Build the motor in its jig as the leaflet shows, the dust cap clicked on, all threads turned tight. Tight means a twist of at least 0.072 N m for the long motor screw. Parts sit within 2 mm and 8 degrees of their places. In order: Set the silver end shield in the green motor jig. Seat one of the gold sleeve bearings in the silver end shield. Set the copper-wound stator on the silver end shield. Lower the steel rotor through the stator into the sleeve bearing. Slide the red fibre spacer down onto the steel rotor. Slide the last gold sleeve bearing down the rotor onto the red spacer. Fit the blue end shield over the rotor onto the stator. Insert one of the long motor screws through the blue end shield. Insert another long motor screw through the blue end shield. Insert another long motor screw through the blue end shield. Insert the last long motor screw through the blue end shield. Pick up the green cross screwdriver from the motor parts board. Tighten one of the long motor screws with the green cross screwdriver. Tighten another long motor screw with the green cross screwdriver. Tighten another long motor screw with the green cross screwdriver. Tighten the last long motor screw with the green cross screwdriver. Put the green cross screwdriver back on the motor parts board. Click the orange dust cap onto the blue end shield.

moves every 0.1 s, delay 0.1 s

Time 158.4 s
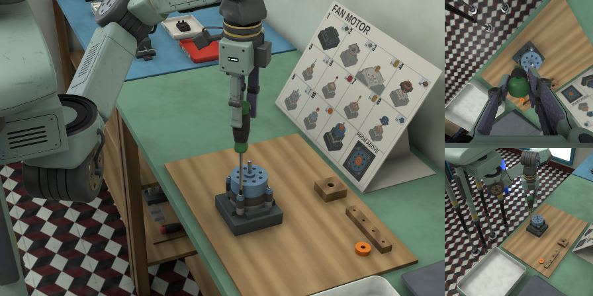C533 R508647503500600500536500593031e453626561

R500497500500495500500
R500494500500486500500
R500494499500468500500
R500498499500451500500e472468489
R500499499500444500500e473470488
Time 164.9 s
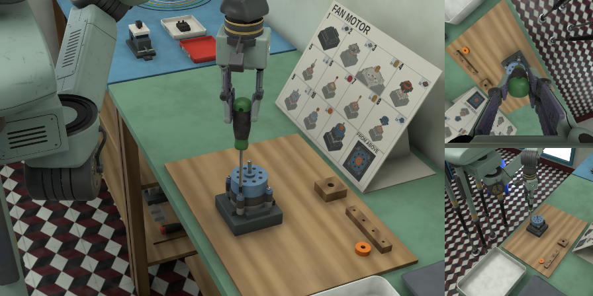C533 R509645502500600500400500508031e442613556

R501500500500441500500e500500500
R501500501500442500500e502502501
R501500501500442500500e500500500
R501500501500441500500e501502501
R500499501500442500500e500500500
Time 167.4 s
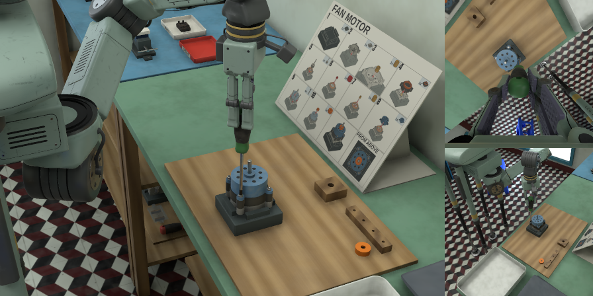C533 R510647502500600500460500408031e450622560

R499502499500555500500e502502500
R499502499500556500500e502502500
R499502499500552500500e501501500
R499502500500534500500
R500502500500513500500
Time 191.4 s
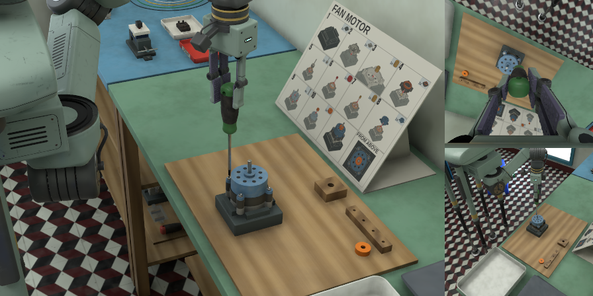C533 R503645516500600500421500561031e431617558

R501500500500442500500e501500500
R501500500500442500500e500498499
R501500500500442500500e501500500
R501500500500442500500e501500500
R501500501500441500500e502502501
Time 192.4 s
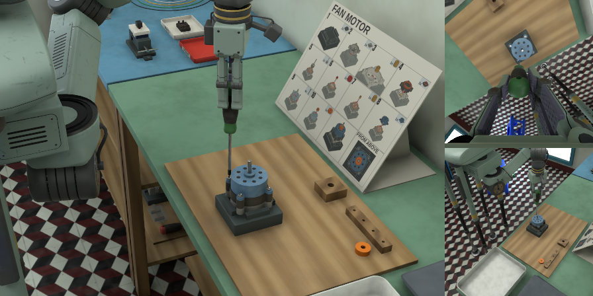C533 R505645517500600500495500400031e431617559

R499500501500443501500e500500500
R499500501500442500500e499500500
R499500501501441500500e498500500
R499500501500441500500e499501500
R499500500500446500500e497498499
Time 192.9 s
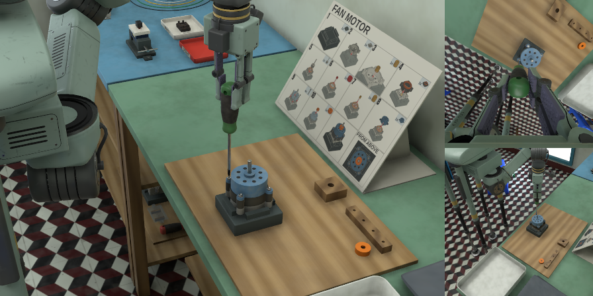C533 R504645517500600500586500449031e431617559

R499503500500465500500
R499507500500492500500
R501505500500523500500e507512506
R501502500500547501500e519522511
R502502499500558501500e517519510
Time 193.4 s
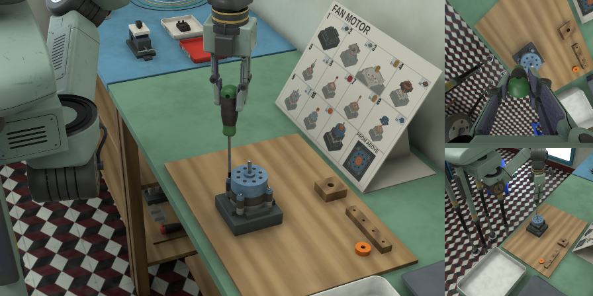C533 R504647517500600500594500465031e430618559

R501502499499560500500e507508504
R500502499499561500500e501502501
R500502499499560500500e501501500
R501502498500561501500e502501501
R500502498500561501500e503502501
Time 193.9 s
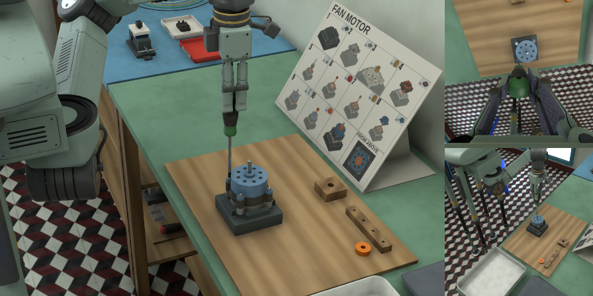C533 R504647517501600500510500401031e435622561

R499502499500560501500e500500500
R499502499499561501500e499500500
R499502499500561501500e501502501
R499502499500562501500e500500500
R498502499500561501500e499500500
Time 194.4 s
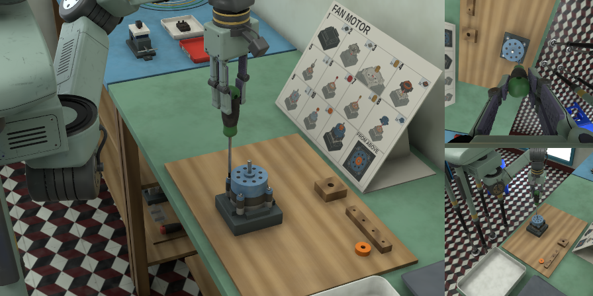C533 R504647516500600500415500447031e435623562

R498502500500560500500e497499500
R498502500500560501500e499500501
R499502501500561501500e502503502
R499502501500560501500e499501500
R499502501500560500500e499501500
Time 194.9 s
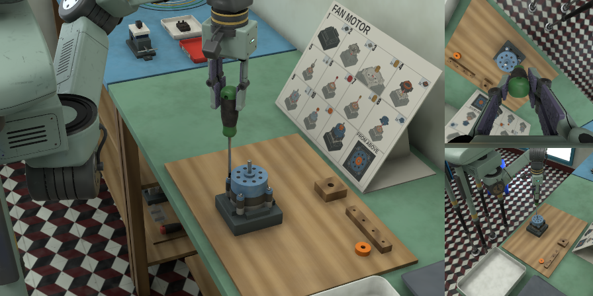C533 R503647516500600500415500552031e435623562

R499502501500561500500e497500500
R499502501500561500500e499501501
R499502501500561500500e503506503
R500502501500556500500e513517507
R500502501500536500500
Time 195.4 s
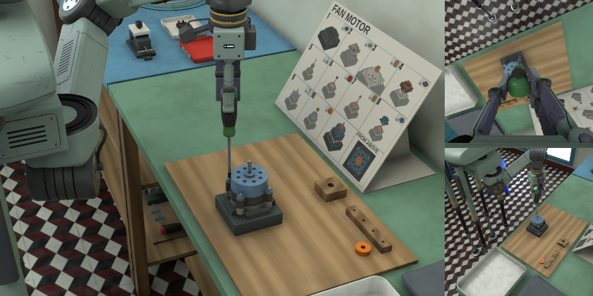C533 R503647516500600500510500600031e435624562

hold
hold
R500502500500501501500
hold
hold
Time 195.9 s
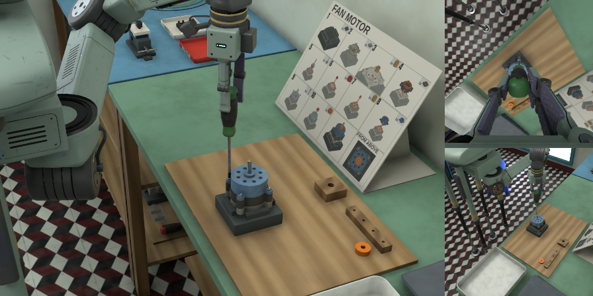C533 R503647517500600500530500595031e439628564

R500497500500494500500
R500494500500485500500
R500494499500468500500e483477490
R500498498500452500500e475469485
R500499499500443500500e481477488
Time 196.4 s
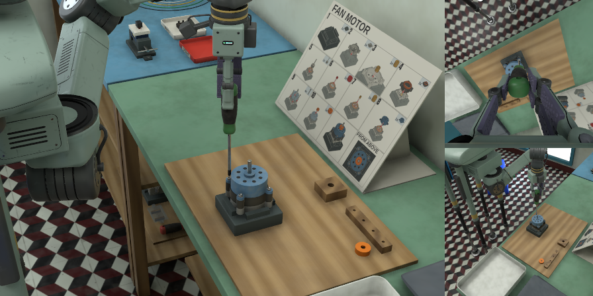C533 R503645516500600500496500600031e435623562

R500499499500441500500e493491496
R501500499500441500500e500499500
R502500499500442500500e501500500
R502500499500441500500e500499499
R501499500500443500500e501500500
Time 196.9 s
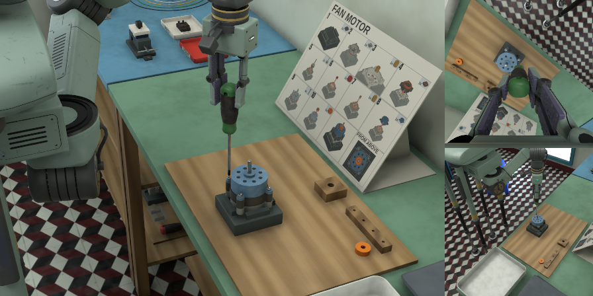C533 R504645516500600500409500542031e431617558

R501500500500443500500e501500501
R501500500500442500500e502501501
R501500500500442500500e501501500
R501500501500442500500e500499499
R501500502500442500500e501500500
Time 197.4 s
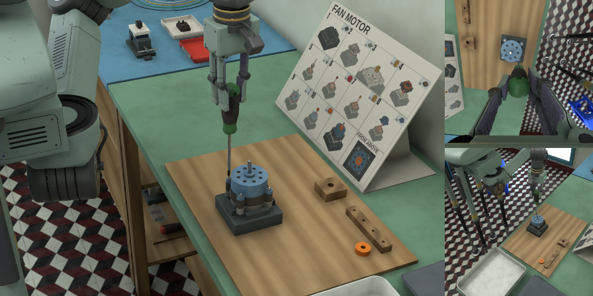C533 R504645516500600500420500440031e431617558

R501500502500442500500e501501501
R501500501500441500500e502502501
R500500501500441500500e501501500
R499500501500441500500e499499499
R499499502500441501500e500500500
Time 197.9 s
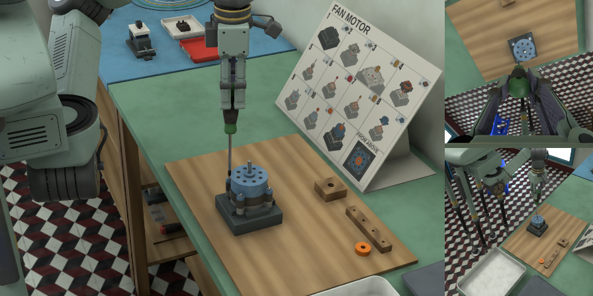C533 R504645517500600500516500401031e431617559

R499499501500441501500e500500500
R499500501500442500500e498499499
R499500501501441500500e499500500
R499500501500444500500e498498499
R499504500500465500500
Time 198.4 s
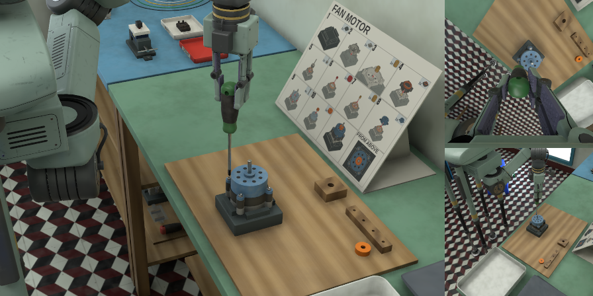C533 R504645517500600500595500469031e431617559

R499507500500492500500
R500505500500520500500e506510505
R501502499500542501500e517519510
R502502499500551501500e516519510
R501502499499554500500e508509504
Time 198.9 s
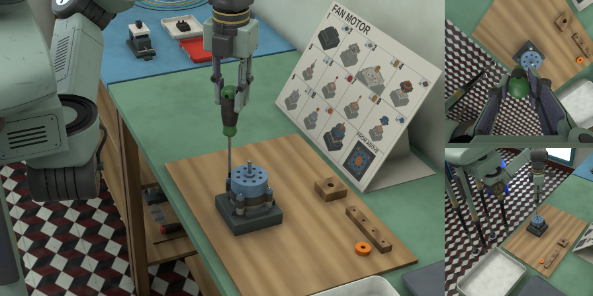C533 R504647517500600501586500449031e432620560

R501502499499554500500e503505502
R500502499499555500500e502502501
R501502499499554501500e502502501
R500502499499555501500e501501500
R500502498500554500500e499500500
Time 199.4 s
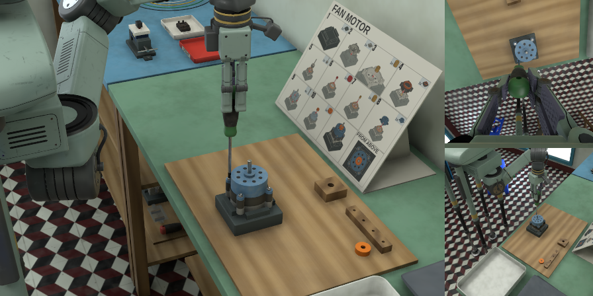C533 R505647517500600500505500400031e435623562

R499502498500555500500e500500500
R499502499500554501500e500499500
R499502499499555501500e502503501
R499501499500555501500e501502501
R499501499500550500500e500500500
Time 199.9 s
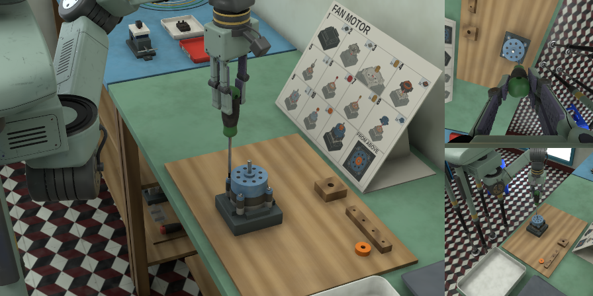C533 R504647516500600500419500442031e435623562

R499502500500533501500
hold
hold
R500501500500502500500
hold
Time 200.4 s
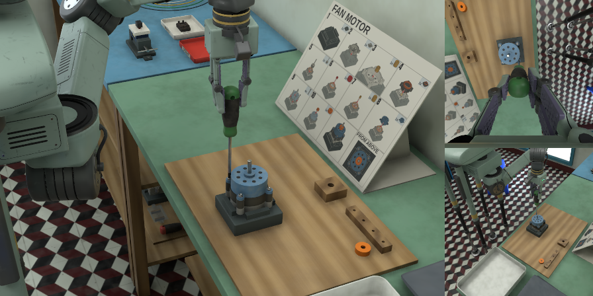C533 R504647516500600500403500475031e436623562

hold
R499502499500521500500e499500500
R499502499500540500500e498498499
R499502500500547500500e498499499
R499502500500546501500e500501501
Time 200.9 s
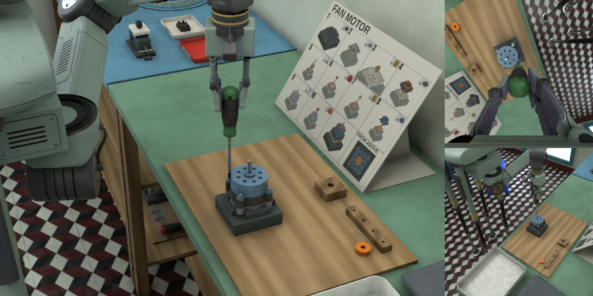C533 R504647516500600500401500511031e435623562

R500502500500530501500
R500502500500513500500
hold
hold
R500502500500497500500
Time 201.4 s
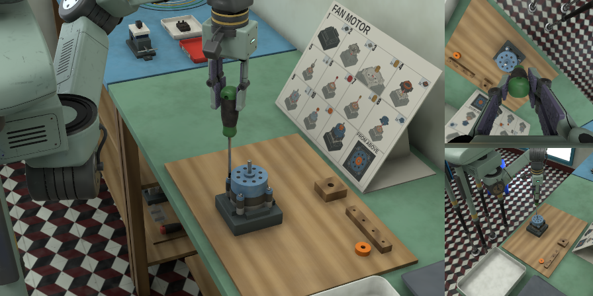C533 R503647516500600500410500543031e435623562

R500502500500492500500
R500502500500493500500
R500500500
R501489500
R501476500500498501500e501485492
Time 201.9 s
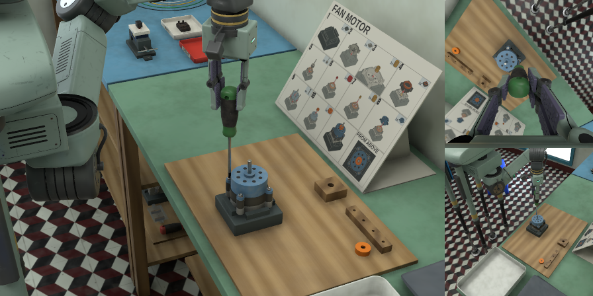C533 R503646516500600500407500536031e434622561

R501462500500492500500e500474486
R502455500500483500500e504475486
R505467500500467500500e508483489
R508485501500453500500e507491493
R508496501500445500500e507496497
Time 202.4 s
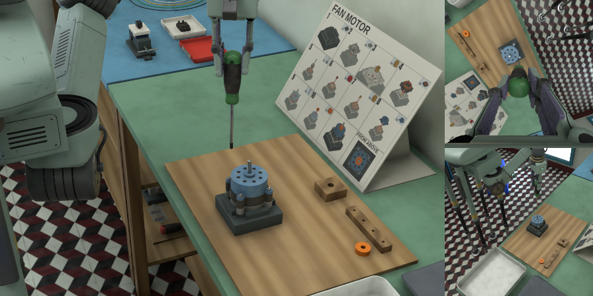C533 R505629516500600500400500500031e436612556

R508500501501444500500e505498499
R508503502501445500500e504498499
R508503502500445500500e504499499
R508503502500444500500e505501500
R508503502500444500500e503499499
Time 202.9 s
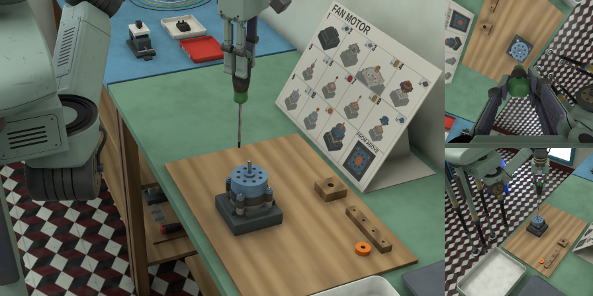C533 R510629517500600500450500413031e439610554

R507502502500445500500e502498499
R506502502500445500500e503500500
R506503502500444500500e502499499
R506503502501445500500e499496497
R506502502501444500500e501497498
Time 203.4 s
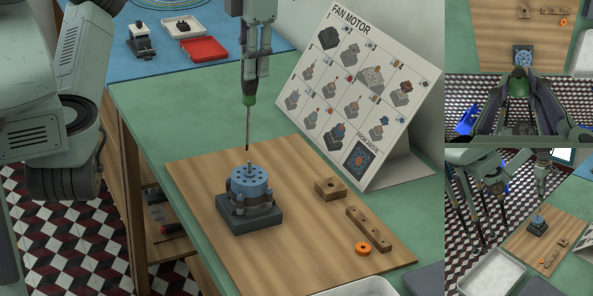C533 R513631518500600500550500413031e441610554

R506502502500444500500e502498499
R506502502500444500500e503499499
R505502501500445500500e504501500
R505505500500445500500e504502501
R505508500500448500500e500498499
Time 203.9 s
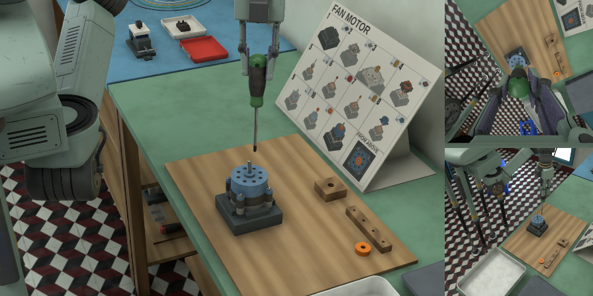C533 R516632519500600500599500488031e442609553

R504514500500463500500e495497498
R502518500500480500500e494500500
R501513500500492500500
hold
R499500500
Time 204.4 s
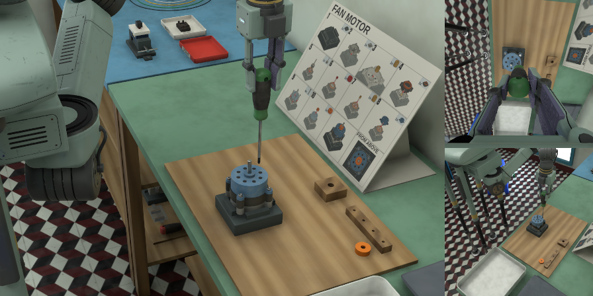C533 R518639519500600500589500545031e440608553

hold
R500500501500498500500
R500501505500488500500e501506504
R498502508500479500500e499508506
R498506508500479500500e497508506
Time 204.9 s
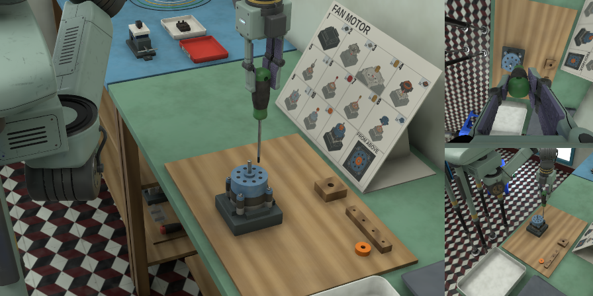C533 R518639520500600500583500555031e440609554

R498510506500484500500e496506504
R499512503500492500500
R500512501
R500510501
R500508500500504500500
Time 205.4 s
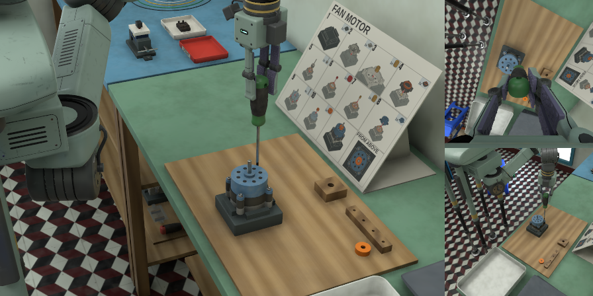C533 R517645522500600500571500570031e438613556

R500505500500524500500
R501503501500546500500
R502503501500556501500
R502502501500559500500e514519508
R501502500500558500500e504505502
